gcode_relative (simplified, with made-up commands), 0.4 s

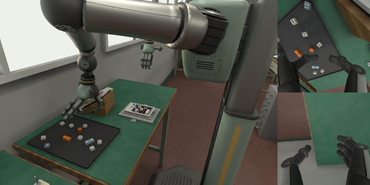R 415 -333 172, -1 0 -100, 1 100 0, 72, tips 0 -45 145, 23 44 147, 0 44 147, -23 44 147. L 497 237 71, 4 7 -100, -58 -81 -8, 24, tips 0 22 129, 23 -103 129, 0 -20 131, -23 -103 129. Base. Camera 51 759 479, 33 -85 -41, -93 -38 3

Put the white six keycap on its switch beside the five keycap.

T2 G91 G1 X91.6 Y36.0 Z-18.8 A0.4 B-0.2 C19.4 S24.7
